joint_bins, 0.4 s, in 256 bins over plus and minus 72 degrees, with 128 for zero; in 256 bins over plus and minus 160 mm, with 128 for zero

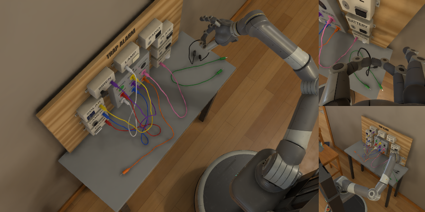R joints 76 78 119 91 133 -91 -70, 684 -182 230, 60 29 -74, 47 -88 4, 0, tips 0 -12 158, 30 94 177, 0 6 161, -30 94 176. Torso joints 496. Base. Camera 234 574 1490, 26 -28 -92, -70 -71 3

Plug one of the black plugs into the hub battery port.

134 132 128 147 123 134 135 0 128 128 128 128 128 128 128 129 129 128 128 128 128 128 128 128
